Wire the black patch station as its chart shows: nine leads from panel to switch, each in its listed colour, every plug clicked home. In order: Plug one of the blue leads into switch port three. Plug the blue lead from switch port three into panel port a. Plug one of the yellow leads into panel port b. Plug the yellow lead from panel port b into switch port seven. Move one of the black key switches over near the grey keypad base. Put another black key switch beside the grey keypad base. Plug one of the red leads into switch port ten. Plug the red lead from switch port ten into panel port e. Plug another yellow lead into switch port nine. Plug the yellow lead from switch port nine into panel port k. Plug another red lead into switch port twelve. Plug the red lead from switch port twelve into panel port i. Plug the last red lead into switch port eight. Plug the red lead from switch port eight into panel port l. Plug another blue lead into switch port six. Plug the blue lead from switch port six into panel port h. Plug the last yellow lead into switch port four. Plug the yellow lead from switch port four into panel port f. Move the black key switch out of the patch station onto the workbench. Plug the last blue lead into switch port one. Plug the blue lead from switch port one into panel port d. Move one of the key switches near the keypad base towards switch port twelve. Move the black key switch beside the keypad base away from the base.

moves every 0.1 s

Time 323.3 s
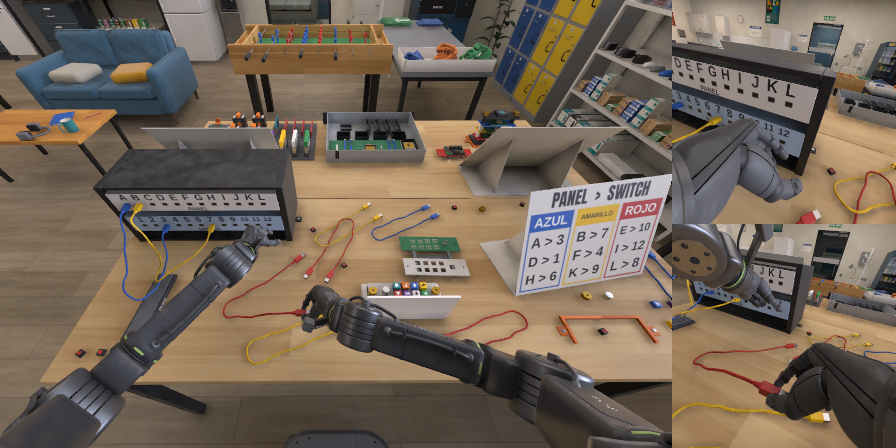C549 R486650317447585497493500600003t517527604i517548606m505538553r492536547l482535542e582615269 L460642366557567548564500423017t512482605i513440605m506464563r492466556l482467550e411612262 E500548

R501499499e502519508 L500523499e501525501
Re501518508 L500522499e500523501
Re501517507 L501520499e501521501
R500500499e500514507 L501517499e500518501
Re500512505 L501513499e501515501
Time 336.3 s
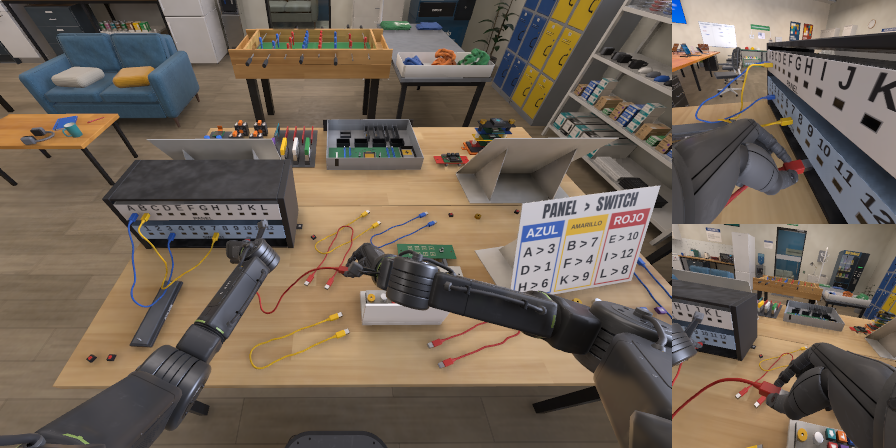C549 R511628330448585509518501598003t516527604i517548606m505538553r492536547l482535542e602595279 L434662375500573569600500500003t513471604i514449605m506462553r491465547l482465543e438619272 E500548

hold
hold
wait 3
L499499500
hold
hold
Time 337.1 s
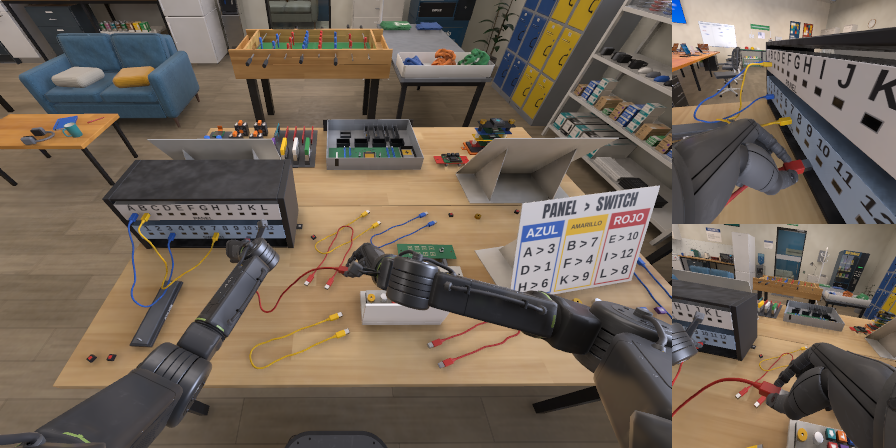C549 R511627331448585509518501598003t516527604i517548606m505538553r492536547l482535542e602595279 L433662375500573569600500500003t513471604i514449605m506462553r491465547l482465543e438619273 E500548

hold
L501499501503499500500
L501500504505498500500
L501500507505498500500
L500500507
L500500506501499500500
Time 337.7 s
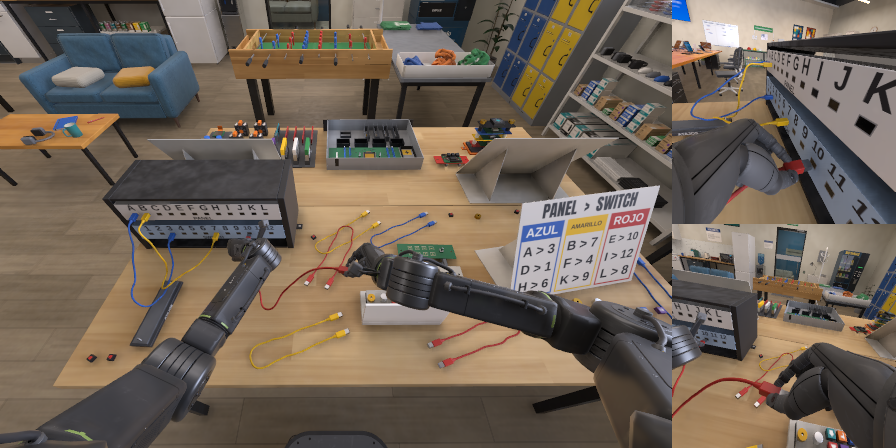C549 R511627331448585509518501598003t516527604i517548606m505538553r492536547l482535542e602595279 L434663378499569572600500502003t513471604i514449605m506462553r491465547l482465543e440618275 E500548

L500499504
L499499503
L500499502
L500499502
L500499503
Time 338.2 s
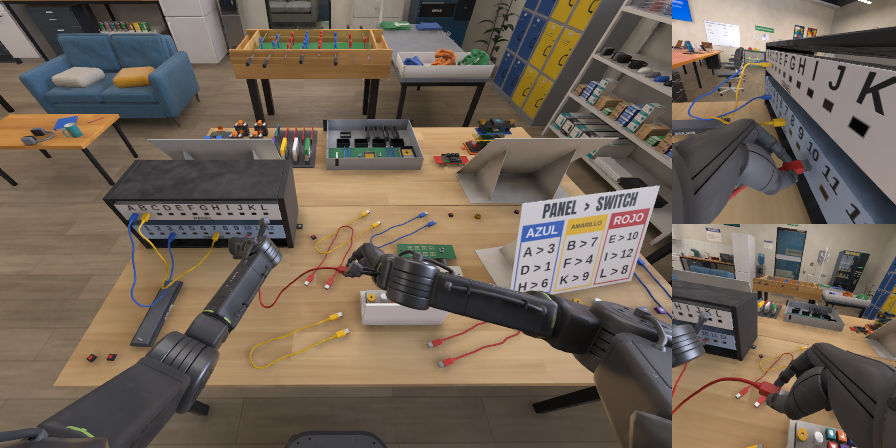C549 R511627331448585509518500598003t516527604i517548606m505538553r492536547l482535542e602595279 L434663380498569572600500503003t512471604i514449605m506462553r491465547l482465543e441617277 E500548

hold
hold
hold
hold
L501500502t503482493i502517493r500499500
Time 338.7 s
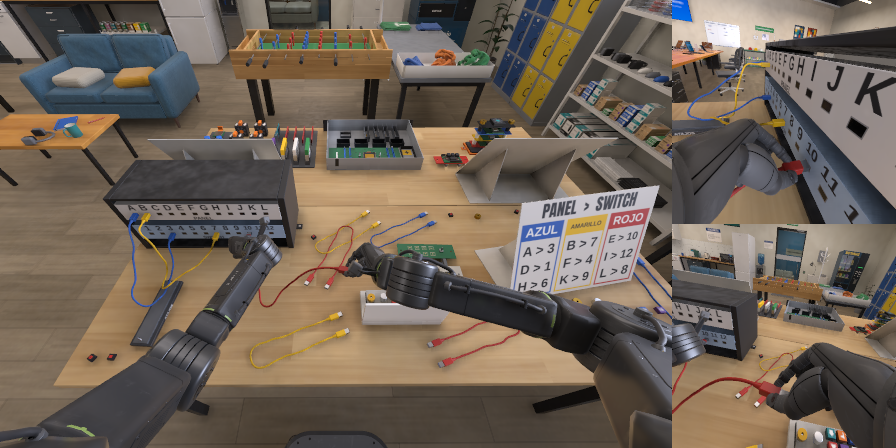C549 R511627331448585509518500598003t516527604i517548606m505538553r492536547l482535542e602595280 L434662380498569572600500503003t512471604i514449605m506462553r491465547l482465543e441616278 E500548

L501501502t504477490i504523490
L501501503t504476489
L501501503
L501500504t505478490i505524489
L501500504
